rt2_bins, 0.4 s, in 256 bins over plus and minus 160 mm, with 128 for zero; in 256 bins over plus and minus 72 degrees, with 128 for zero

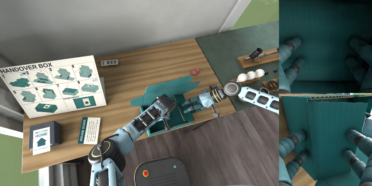R 423 -126 873, -3 71 -71, -8 70 71, 61, tips 18 -38 131, 19 40 131, -19 38 131, -19 -38 131. L 417 22 797, 0 0 -100, -11 99 0, 71, tips 19 43 131, 19 -44 131, -19 -43 131, -19 43 131. Base. Camera 221 182 1607, 41 -10 -91, -19 -98 2

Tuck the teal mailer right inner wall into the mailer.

0 128 129 126 124 128 128 114 128 128 128 128 126 128 128 126 128 128 128 128 128 128 128 128 128 128 92 128 128 128 128 129 128 128 128 128 128 128 128 128 128 128
